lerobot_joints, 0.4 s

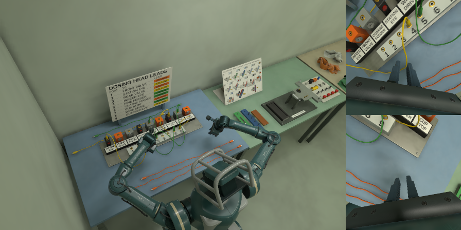R joints 108 69 -98 115 -95 79 2, 470 -304 115, 36 3 -93, 66 -72 23, 18. L joints 108 38 -99 98 -91 82 7, 526 163 128, 29 2 -96, -76 -61 -24, 18. Torso joints 308. Base. Camera -211 456 1451, 53 -34 -77, -47 -88 7
{"right_j1.pos": 107.8, "right_j2.pos": 68.8, "right_j3.pos": -98.2, "right_j4.pos": 115.1, "right_j5.pos": -94.8, "right_j6.pos": 79.4, "right_j7.pos": 2.4, "right_grip.pos": 16, "left_j1.pos": 108.3, "left_j2.pos": 38.5, "left_j3.pos": -99.1, "left_j4.pos": 98.4, "left_j5.pos": -90.7, "left_j6.pos": 82.5, "left_j7.pos": 7.4, "left_grip.pos": 16, "t1.pos": 308.0, "forward.pos": 0.0, "left.pos": 0.0, "turn_left.pos": 0.0}

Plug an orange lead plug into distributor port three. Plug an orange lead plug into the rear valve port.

{"right_j1.pos": 109.1, "right_j2.pos": 69.1, "right_j3.pos": -100.6, "right_j4.pos": 110.2, "right_j5.pos": -92.6, "right_j6.pos": 96.8, "right_j7.pos": -26.4, "right_grip.pos": 16, "left_j1.pos": 108.9, "left_j2.pos": 36.8, "left_j3.pos": -102.8, "left_j4.pos": 101.2, "left_j5.pos": -84.8, "left_j6.pos": 96.9, "left_j7.pos": -13.2, "left_grip.pos": 16, "t1.pos": 308.0, "forward.pos": 0.0, "left.pos": 0.0, "turn_left.pos": 0.0}
